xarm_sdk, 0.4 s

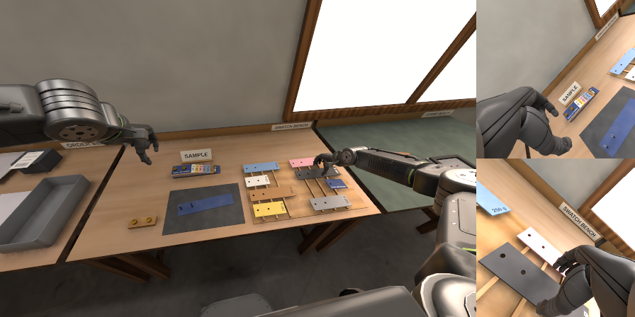R 567 -491 48, 0 4 -100, 100 -3 0, 57, tips 13 6 105, 18 75 106, 3 77 105, -10 77 102, -23 76 91. L 480 157 331, 0 0 -100, -99 17 0, 23, tips 13 -14 105, 13 -63 105, 5 -37 62, -8 -34 56, -18 -33 50. Base. Camera 135 -16 624, 70 -12 -71, -17 -98 0
right.set_servo_cartesian([566.9, -490.7, 47.9, -179.9, -2.1, 88.4])
right.set_gripper_position(605)
right.move_thumb(12.8, 6.2, 105.1)
right.move_index(17.6, 75.3, 106.1)
right.move_middle(3.4, 77.1, 105.3)
right.move_ring(-10.4, 77.4, 102.2)
right.move_little(-23.0, 75.5, 91.5)
left.set_servo_cartesian([480.0, 157.4, 331.4, 179.8, 0.1, -99.6])
left.set_gripper_position(247)
left.move_thumb(12.9, -14.0, 104.6)
left.move_index(13.2, -63.4, 105.3)
left.move_middle(5.5, -36.8, 62.5)
left.move_ring(-8.4, -33.6, 55.8)
left.move_little(-17.6, -32.6, 50.3)
base.move(0.0, 0.0, 0.0)

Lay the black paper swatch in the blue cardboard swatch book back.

right.set_servo_cartesian([566.8, -490.1, 45.5, -180.0, -2.0, 88.3])
right.set_gripper_position(644)
right.move_thumb(12.8, 2.2, 104.1)
right.move_index(17.6, 76.3, 105.1)
right.move_middle(3.4, 77.0, 105.3)
right.move_ring(-10.5, 77.8, 102.2)
right.move_little(-23.7, 78.0, 90.3)
left.set_servo_cartesian([465.7, 209.2, 234.4, 179.8, -0.2, -110.2])
left.set_gripper_position(203)
left.move_thumb(12.8, -16.4, 104.5)
left.move_index(12.7, -59.4, 105.3)
left.move_middle(5.5, -36.8, 62.4)
left.move_ring(-8.5, -33.6, 55.8)
left.move_little(-18.2, -33.0, 50.7)
